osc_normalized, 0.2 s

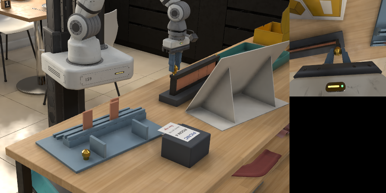R 458 188 149, 0 -1 -100, 18 -98 1, 24. Base. Camera 1706 -864 732, -74 54 -40, 58 82 4

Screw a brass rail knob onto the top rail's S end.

[0.001, -0.001, -0.021, 0.000, 0.000, 0.000, 1.00, 0.000, 0.000, 0.000]
